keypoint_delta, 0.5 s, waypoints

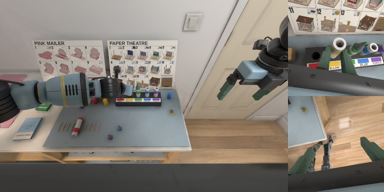R 313 299 249, 0 100 1, 100 0 0, 110. L -88 472 448, 20 71 67, 96 -1 -27, 23. Base. Head 0 50. Camera 1394, 0 77 64, 100 0 0

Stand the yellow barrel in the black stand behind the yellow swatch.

R500500500 L500506500478497509522496497 B500500500
